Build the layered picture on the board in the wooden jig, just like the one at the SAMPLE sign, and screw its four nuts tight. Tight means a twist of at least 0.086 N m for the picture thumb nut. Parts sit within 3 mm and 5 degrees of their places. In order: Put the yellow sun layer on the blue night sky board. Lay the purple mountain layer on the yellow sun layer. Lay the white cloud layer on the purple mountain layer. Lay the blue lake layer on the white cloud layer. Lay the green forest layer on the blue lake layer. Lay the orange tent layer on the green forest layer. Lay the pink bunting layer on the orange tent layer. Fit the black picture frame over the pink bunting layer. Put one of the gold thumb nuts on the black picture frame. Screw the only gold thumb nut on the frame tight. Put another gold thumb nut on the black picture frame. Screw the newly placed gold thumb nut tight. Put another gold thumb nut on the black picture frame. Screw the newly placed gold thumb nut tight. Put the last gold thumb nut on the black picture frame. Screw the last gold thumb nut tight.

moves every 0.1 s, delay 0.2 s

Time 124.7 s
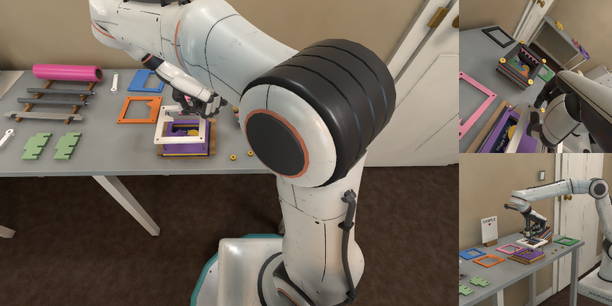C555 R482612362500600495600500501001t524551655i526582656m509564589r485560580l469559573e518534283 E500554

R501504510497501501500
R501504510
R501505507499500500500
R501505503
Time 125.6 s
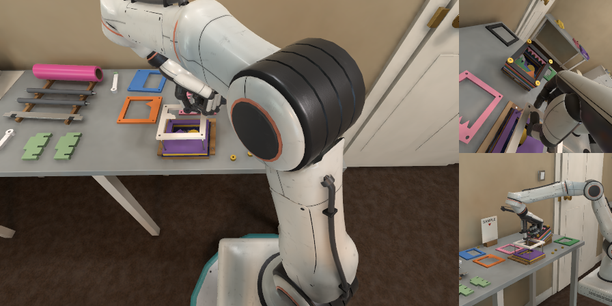C555 R482615366499600491600501500001t524551655i526582656m509564589r485560580l469559573e515537288 E500554

R501502499
R500503499501501501500
R500504499
R501505500500500500500
R501506500
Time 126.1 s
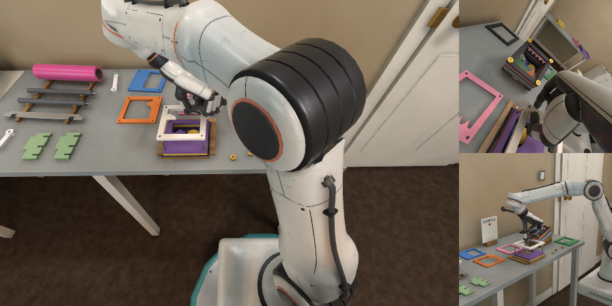C555 R482617366498600492600502499001t524551655i526582656m509564589r485560580l469559573e515537288 E500554

hold
hold
R501499499
hold
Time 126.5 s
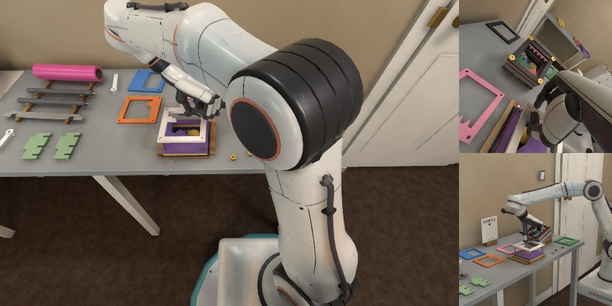C555 R482619366499600492600501499001t524551655i526582656m509564589r485560580l469559573e515537289 E500554

hold
hold
hold
R502499499
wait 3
R500504500
R500509500500500499500
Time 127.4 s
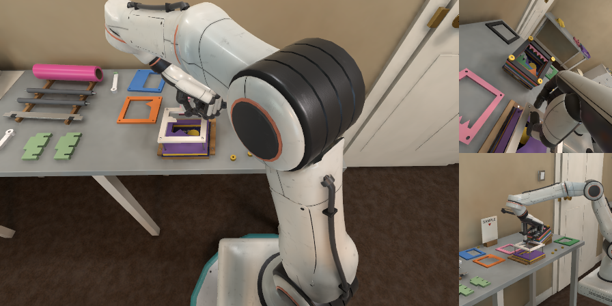C555 R482619366499600492600501499001t524551655i526582656m509564589r485560580l469559573e515537289 E500554

R500513499
R500512499
R501507499
hold
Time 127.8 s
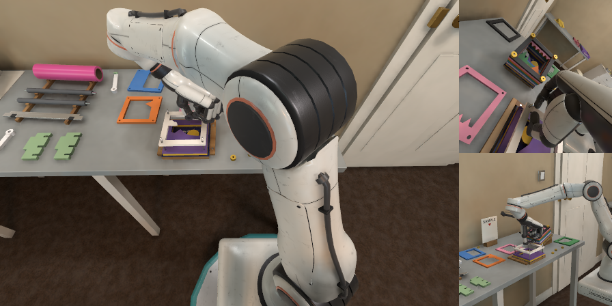C555 R482624366500600492600500499001t524551655i526582656m509564589r485560580l469559573e514538290 E500554

hold
R501500500501500502500
R501502500
R502506499501500501500
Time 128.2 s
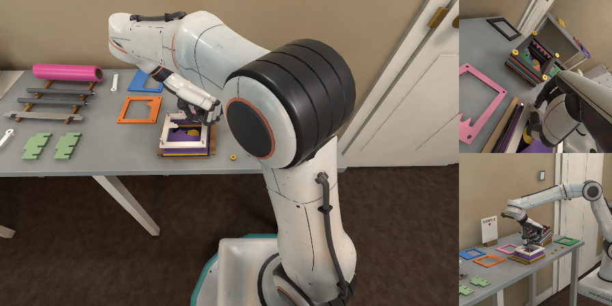C555 R482625366499600492600501499001t524551655i526582656m509564589r485560580l469559573e514537289 E500554

R501510499
R500510500
R501507500t503511495i502489494r500501499
R501503500
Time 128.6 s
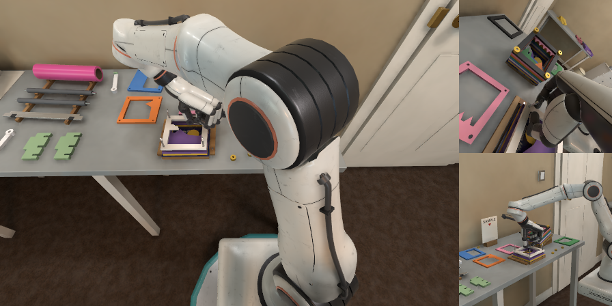C555 R482629366498600493600502499001t524551655i526582656m509564589r485560580l469559573e514538290 E500554

R501500501
hold
R501499502
hold
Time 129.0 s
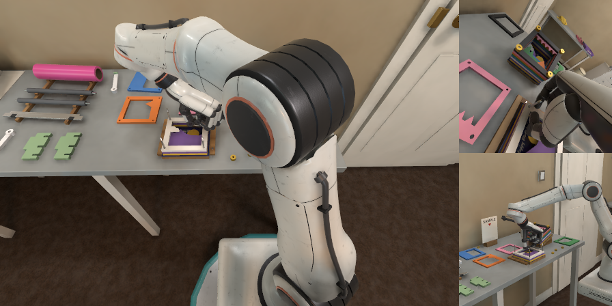C555 R482630367498600493600502500001t524551655i526582656m509564589r486561579l469559573e514538290 E500554

R501499501
hold
R501500500t502508496i502492496
Rt501503499i501497499
Rt500499500i500501500
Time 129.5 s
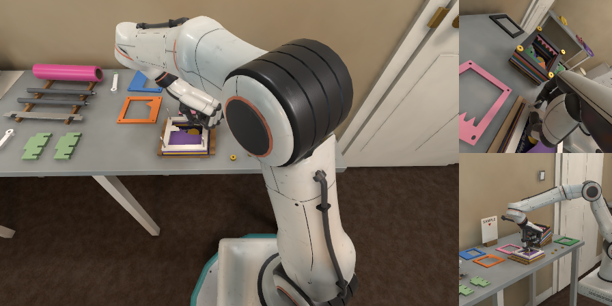C555 R482630368498600493600502500001t525550655i526582656m509564589r486561579l469559573e514538291 E500554

Rt500498500
Rt500498500i499502500
Rt500497500i499503500
hold
Rm500499504r500499502l500499502
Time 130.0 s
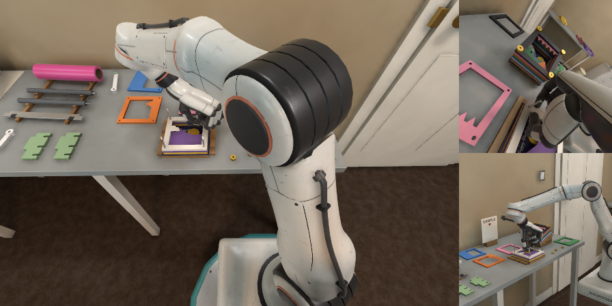C555 R482630368498600493600502499004t525548655i526584656m509564589r486561579l469559573e514538291 E500554

Rm500499508r500496505l501498505
Rm500499508r500497509l500498504
Rm500500509r500499505l501498507
Rt500501500m499502505r500500503
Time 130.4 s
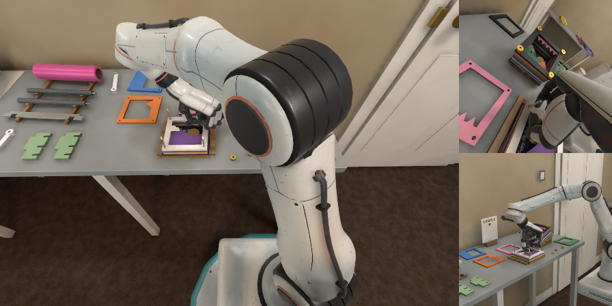C555 R482630368498600493600502499007t525546655i525586656m509563596r486557585l469557577e514538291 E500554

Rm500500503r500500503l501499506
R501498499t500498500i500502500m500500503l501500503
R501491499r500500503l501500502
R501481499t500498500m500500502r500500503
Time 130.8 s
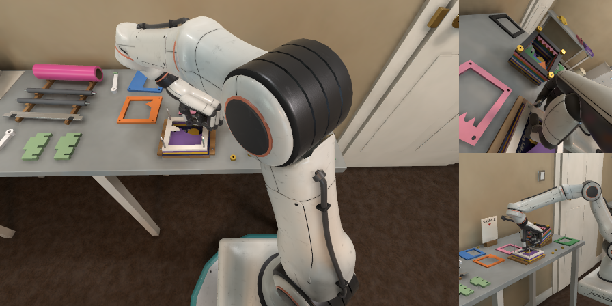C555 R482630368498600493600502499007t525547655i525587656m509563601r486557590l470555583e514538290 E500554

R501469499m500499502r500500503l500500501
R501462499501500501500
R502466499508501504500
R503474498516502507500
